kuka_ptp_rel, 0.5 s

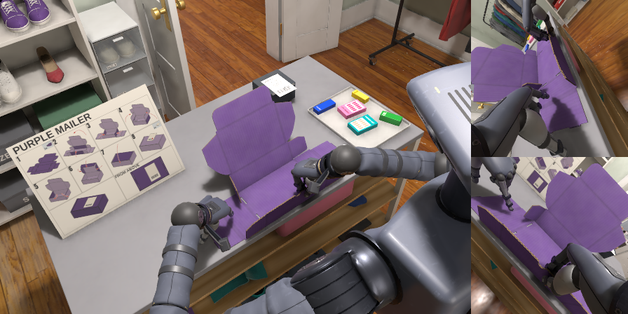R joints 36 23 -59 120 16 -91 50, 453 -20 50, 0 0 -100, 96 29 0, 0, tips 15 37 124, 22 50 125, 4 48 122, -13 47 122, -28 49 110. L joints 27 57 -37 109 73 -56 -43, 499 245 33, 24 9 -97, -34 94 0, 70, tips 15 12 123, 21 -106 124, 5 -40 64, -10 -37 59, -21 -37 55. Torso joints 737. Base. Camera -120 448 988, 62 -29 -73, -50 -86 -8

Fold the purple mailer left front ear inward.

R: PTP_REL {A1 0.01, A2 0.07, A3 0.10, A4 -0.14, A5 0.15, A6 0.16, A7 -0.08}
L: PTP_REL {A1 -10.01, A2 11.05, A3 2.49, A4 8.08, A5 12.51, A6 2.86, A7 -5.84}
